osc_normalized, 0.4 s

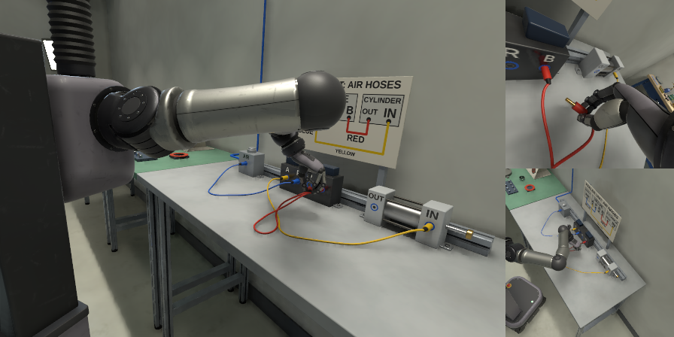R 423 -377 80, 7 1 -100, 12 -99 -1, 7, tips 12 30 105, 19 50 105, 6 49 105, -9 36 47. Base. Camera -286 -524 319, 88 40 -26, 43 -90 5

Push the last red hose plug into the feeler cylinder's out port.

[-0.310, -0.371, -0.042, -0.001, -0.002, -0.702, 1.00, 0.000, 0.000, 0.000, 0.000, 0.000, 0.000, 0.000, 0.000, 0.000, 0.000, 0.000, 0.000, 0.000, 0.000, 0.000]
